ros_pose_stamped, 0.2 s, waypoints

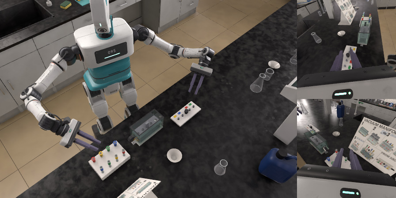R 615 -293 250, 52 63 -57, 76 -65 -3, 26. L 509 370 188, 48 -66 -57, -81 -59 0, 28. Base. Camera 1233 -341 1357, -54 30 -79, 47 88 1
right_pose: {position: {x: 0.6152, y: -0.2928, z: 0.2504}, orientation: {x: -0.808, y: -0.366, z: -0.415, w: 0.204}}
right_gripper: {position: 0.0262}
left_pose: {position: {x: 0.5088, y: 0.3699, z: 0.1875}, orientation: {x: 0.789, y: -0.403, z: 0.412, w: 0.210}}
left_gripper: {position: 0.0284}
base: {forward: 0.0000, left: 0.0000, turn_left: 0.000}

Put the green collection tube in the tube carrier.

right_pose: {position: {x: 0.6200, y: -0.2961, z: 0.2428}, orientation: {x: -0.813, y: -0.369, z: -0.409, w: 0.189}}
left_pose: {position: {x: 0.5087, y: 0.3698, z: 0.1871}, orientation: {x: 0.789, y: -0.403, z: 0.412, w: 0.211}}
